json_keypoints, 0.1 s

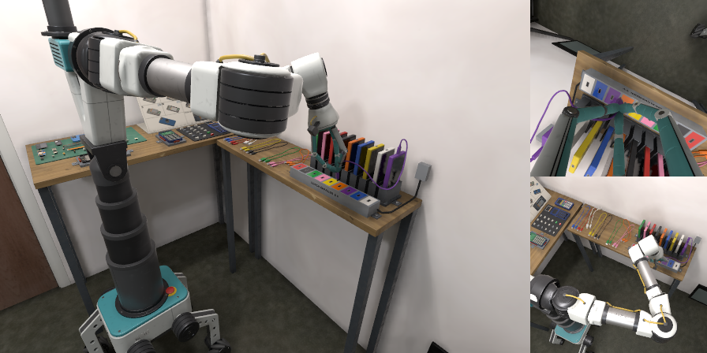R 500 -467 968, 29 -19 -94, 16 98 -15, 0, tips 0 -4 200, 3 4 201, -5 4 200. Base. Camera -181 -922 1358, 58 66 -47, 75 -66 0
{"arm": {"points": [465.5, -444.7, 1080.4, 498.9, -477.2, 969.3, 502.1, -457.7, 966.4], "thumb": [0.0, -4.0, 199.7], "index": [2.5, 3.8, 200.5], "middle": [-5.0, 3.5, 199.5]}, "base": [0.0, 0.0, 0.000]}

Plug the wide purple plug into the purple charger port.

{"arm": {"points": [475.9, -444.5, 1079.3, 500.1, -488.5, 968.8, 511.8, -454.2, 963.8], "thumb": [0.0, 11.0, 193.8], "index": [-16.5, -9.2, 190.5], "middle": [13.0, -7.5, 191.5]}, "base": [-0.2, 0.0, 0.000]}
